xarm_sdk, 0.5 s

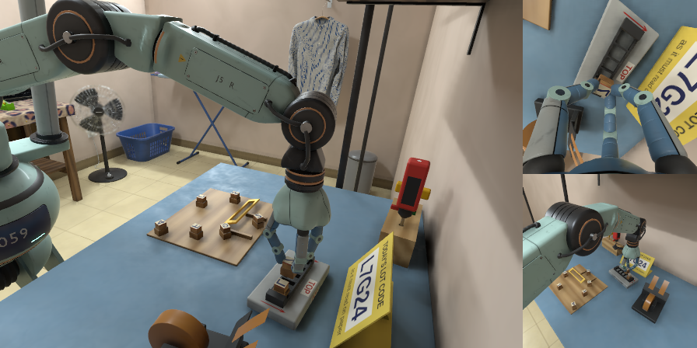R 663 109 88, 1 1 -100, 99 -10 1, 13, tips 0 -26 148, 7 5 147, -7 5 147. Base. Camera 769 -322 442, -35 85 -40, 91 41 5
arm.set_servo_cartesian([662.8, 108.9, 87.6, 179.3, -0.4, 84.0])
arm.set_gripper_position(80)
arm.move_thumb(0.0, -26.3, 147.8)
arm.move_index(7.5, 4.9, 147.5)
arm.move_middle(-7.3, 4.9, 147.2)
base.move(0.0, 0.0, 0.0)

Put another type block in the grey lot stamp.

arm.set_servo_cartesian([662.6, 109.0, 76.4, 180.2, -0.4, 83.7])
arm.set_gripper_position(2)
arm.move_thumb(0.0, -15.9, 144.2)
arm.move_index(2.9, -2.6, 143.6)
arm.move_middle(-2.9, -2.3, 143.6)
base.move(0.0, 0.1, 0.0)
